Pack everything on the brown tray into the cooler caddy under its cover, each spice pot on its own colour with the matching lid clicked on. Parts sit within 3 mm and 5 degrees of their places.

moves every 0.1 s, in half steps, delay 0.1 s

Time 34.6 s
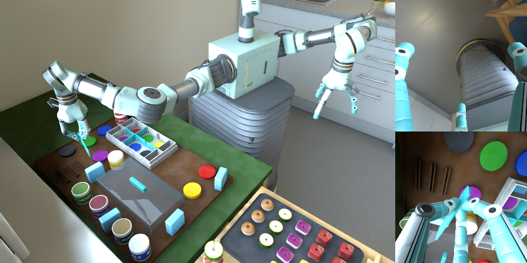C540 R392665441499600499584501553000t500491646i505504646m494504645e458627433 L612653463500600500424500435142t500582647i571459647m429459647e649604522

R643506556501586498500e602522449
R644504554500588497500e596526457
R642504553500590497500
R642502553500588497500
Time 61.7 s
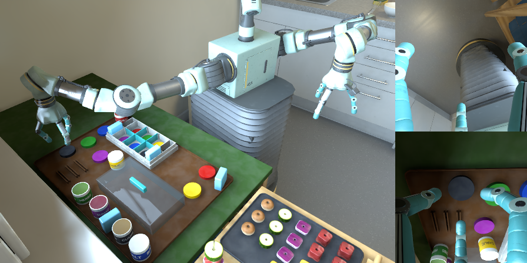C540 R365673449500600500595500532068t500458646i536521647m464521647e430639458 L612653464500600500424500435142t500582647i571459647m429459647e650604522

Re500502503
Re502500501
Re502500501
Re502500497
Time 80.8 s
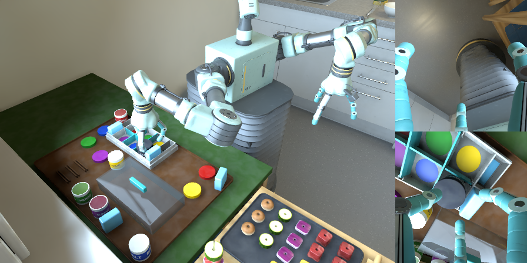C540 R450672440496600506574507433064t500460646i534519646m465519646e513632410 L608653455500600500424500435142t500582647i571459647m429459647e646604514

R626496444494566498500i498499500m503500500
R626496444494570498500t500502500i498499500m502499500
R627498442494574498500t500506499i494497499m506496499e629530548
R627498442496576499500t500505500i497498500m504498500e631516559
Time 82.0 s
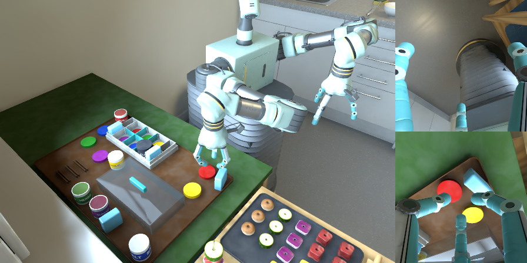C540 R507672413500600501476501403035t500474646i522513645m478512645e567640435 L608653455500600500424500435142t500582647i571459647m429459647e645604514

R524506491e515514513
hold
hold
hold
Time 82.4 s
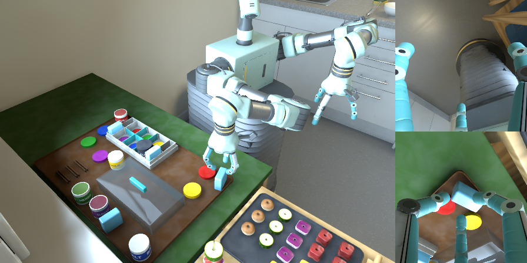C540 R513673411500600500461500408041t500471647i525514646m475515647e570642439 L608653455500600500424500435142t500582647i571459647m429459647e646603514

hold
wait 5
R498514503e505512504
R498530503e504524505 Le500506497
R498540503e502532504
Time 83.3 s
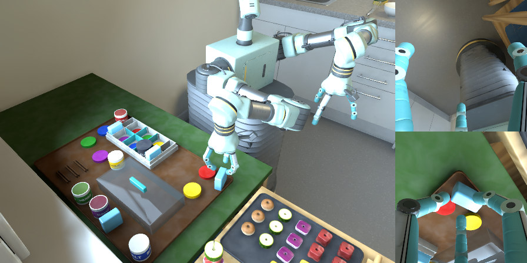C540 R513673411500600500461500408041t500471647i525514646m475515647e570642439 L608653455500600500424500435142t500582647i571459647m429459647e645603514

R498536503
R498524503
hold
hold
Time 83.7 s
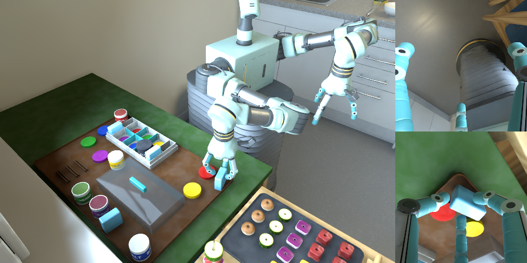C540 R513679411500600500461500408041t500471647i525514646m475515647e570646439 L608653455500600500424500435142t500582647i571459647m429459647e646604513

hold
Rt500505500i497498500m503498500
Rt500506500m504497500
Rt500506500i496498500m504497500
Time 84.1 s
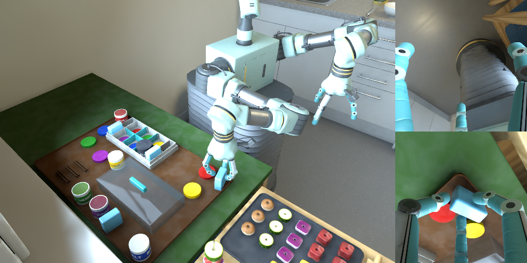C540 R512680411500600500461500408038t500474647i524514646m476514647e570647439 L608653455500600500424500435142t500582647i571459647m429459647e646604513

Rt500506500i496498500m504497500
Rt500506500i496498500m504498500
Rt500506500i496498500m505498500
Rt500501500i500499500m505498500
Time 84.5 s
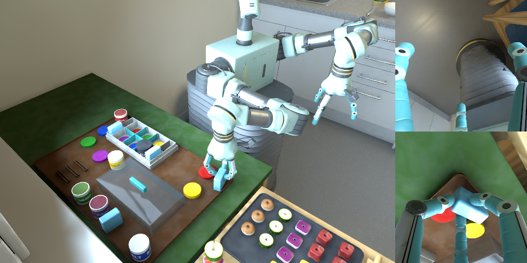C540 R512680411500600500461500408027t500481647i520512647m481511647e570647439 L608653455500600500424500435142t500582647i571459647m429459647e646604513

Rt500503498i497498498m504498498
Rt500506497i492495496m508495496
Rt500508496i490495495m508495495
Rt500507497i490495496
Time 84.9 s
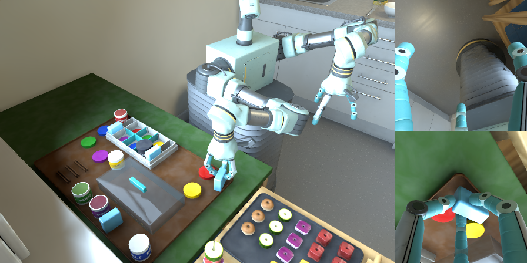C540 R512680411500600500461500408025t500482646i520511646m483510646e570647439 L608653455500600500424500435142t500582647i571459647m429459647e646604514

hold
hold
R500476503
R500452503
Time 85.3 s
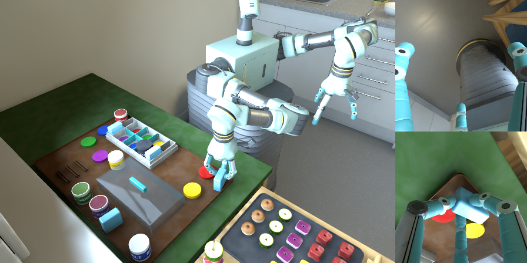C540 R512680411500600500461500408024t500483646i519511646m482510646e570647439 L608653455500600500424500435142t500582647i571459647m429459647e646604513

R500418500
R499396502t500507497i490495496m509496496
R499396502t500508497i489494495m511495495
R499410504t500509496i488493494m512494494
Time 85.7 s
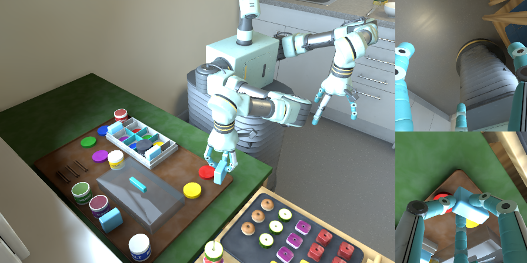C540 R513669411500600500461500408024t500483646i519511646m482510646e570638439 L608653455500600500424500435142t500582647i571459647m429459647e646604513

R499440504
Ri487493494
R500484503
hold
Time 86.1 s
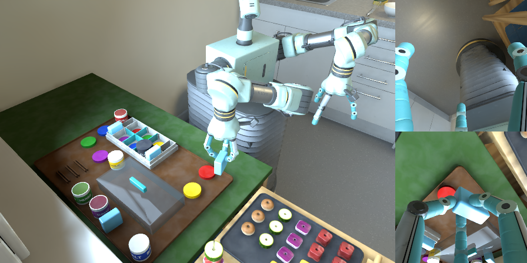C540 R513660411500600500461500408023t500483646i519511646m483510646e569628440 L608653455500600500424500435142t500582647i571459647m429459647e646604513

hold
hold
B500501500
B498509500
B496523500
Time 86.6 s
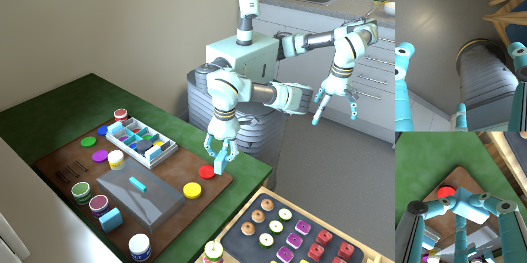C540 R513660411500600500461500408023t500483646i519511646m483510646e570627440 L608653455500600500424500435142t500582647i571459647m429459647e646604514

B494532500
B495531500
R502494507499500502500 B497518500
hold
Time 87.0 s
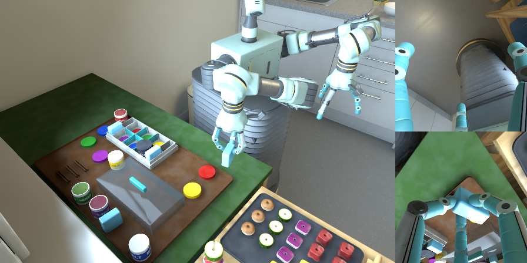C540 R521659420500600500461500408023t500483646i519511646m483510646e577627449 L616653465500600500424500435142t500582647i571459647m429459647e653604523

R485508487
hold
hold
Rt500508497i487494495m512495495
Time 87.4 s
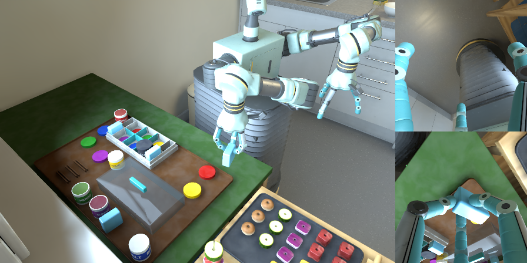C540 R519660419500600501460501408023t500483646i519511646m483510646e577628449 L615653463500600501423501436142t500582647i571459647m429459647e653604522

hold
hold
hold
hold
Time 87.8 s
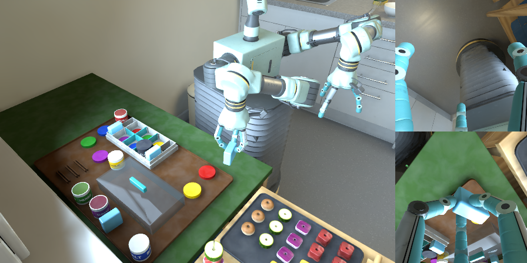C540 R521659420500600500461500408023t500484646i519512646m483510646e577627450 L616653465500600500424500435142t500582647i571459647m429459647e654604523

hold
hold
R482496514500504500500
R459498525500508500500
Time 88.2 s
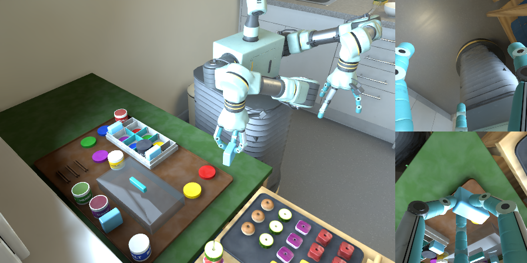C540 R520660420500600500461500408023t500484646i519512646m483510646e577627449 L616653464500600500424500435142t500582647i571459647m429459647e653604523

R429500542500512500500
R407502556500514500500
R390502565500516500500
R382502569500516500500
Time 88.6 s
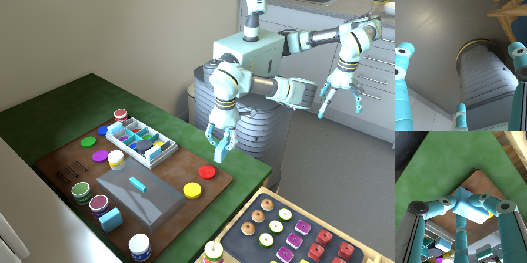C540 R512660425500600500456500410023t500484646i519512646m483510646e573626445 L616653464500600500424500435142t500582647i571459647m429459647e653604523

R379500573500518500500t500507497i487493494m513495494
R378502574500518500500
R377502576499520502500
R375502575499520502500
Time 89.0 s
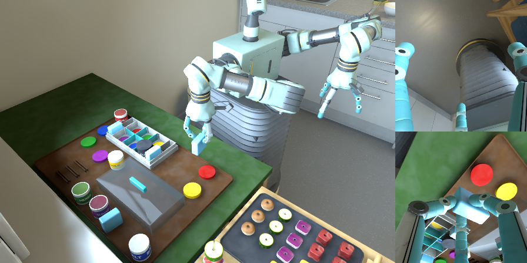C540 R493661435501600500448500414023t500484646i519512646m483510646e559623435 L616653464500600500424500435142t500582647i571459647m429459647e653604523

R378502574499518502500
R386504570502516501500
R405508559502514501500e389492468
R426516547502514501500e412502478
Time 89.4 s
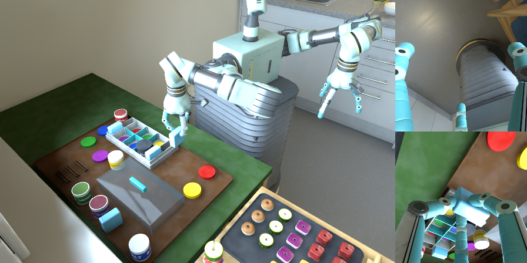C540 R475662446500600499440500420023t500484646i519511646m483510646e538619426 L616653464500600500424500435142t500582647i571459647m429459647e654604523

R453532530e444524481
R477546518
R491540508i486493493m513495494
hold
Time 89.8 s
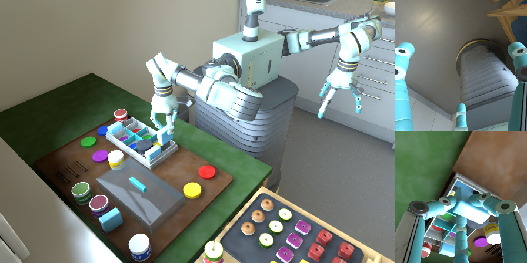C540 R465666451500600500435500424023t500484646i519511646m483510646e526621423 L616653465500600500424500435142t500582647i571459647m429459647e654604523

hold
hold
hold
hold
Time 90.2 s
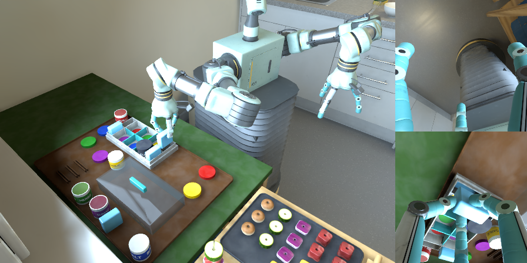C540 R465669451500600500435500424023t500484646i519511646m483510646e526624422 L616653464500600500424500435142t500582647i571459647m429459647e654604523

hold
hold
R503498502
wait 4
R501504506496498499500
R501514508493496500500
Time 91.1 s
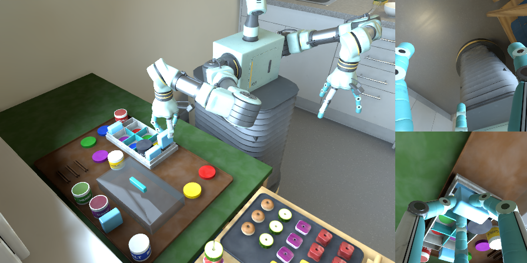C540 R465670451500600500435500424023t500484646i519511646m483510646e526624422 L616653464500600500424500435142t500582647i571459647m429459647e654604523

R501530508493496500500
R500544507
R499548504
R499542504
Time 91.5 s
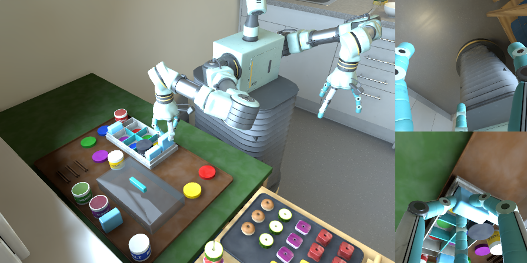C540 R465675452500600497437498423023t500484646i519511646m483510646e525626421 L616653465500600500424500435142t500582647i571459647m429459647e654604523

R500526503
Rt501506497i485494493
hold
hold
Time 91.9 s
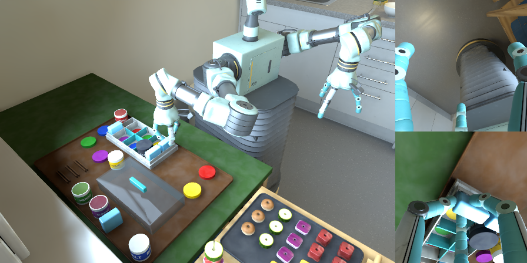C540 R465679452500600497437498423023t500483646i518512646m483510646e524631420 L616653464500600500424500435142t500582647i571459647m429459647e654604523

R500498503
hold
Rt500504498i489495495m510497496
Rt500501500i496498499m503499499
Rt500499500i501500500m499500500
Rt500498500i502501500m498501500
Rt500497500i502502500m497502500
Rt500496500i503502500m497502500
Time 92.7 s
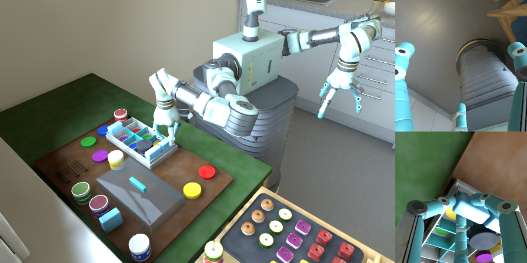C540 R465679452500600497437498423027t500482646i521512646m481511646e524631420 L616653464500600500424500435142t500582647i571459647m429459647e654604523

Rt500489500i508505500m492505500
Rt500490500i506503500m494503500
Rt500492500i504501500
Rm498501500
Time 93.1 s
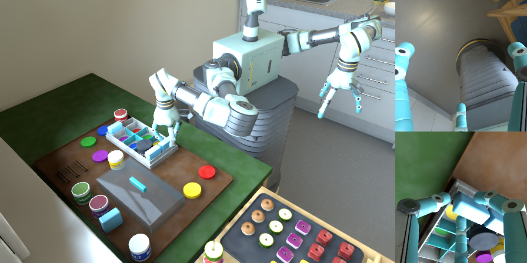C540 R465679452500600497437498423044t500471646i527516647m474515646e524631420 L616653464500600500424500435142t500582647i571459647m429459647e654604523

hold
hold
R500476503
R500454503
R500436503
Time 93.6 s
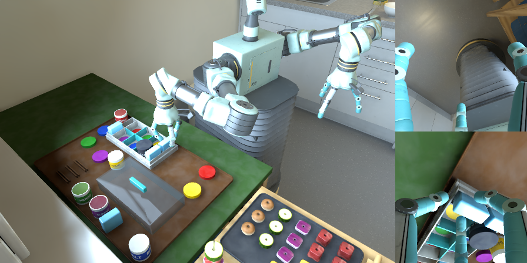C540 R465678452500600497437498423046t500469646i527515647m473515646e524631420 L616653464500600500424500435142t500582647i571459647m429459647e654604523

R500434503
R500450503
hold
R500486503
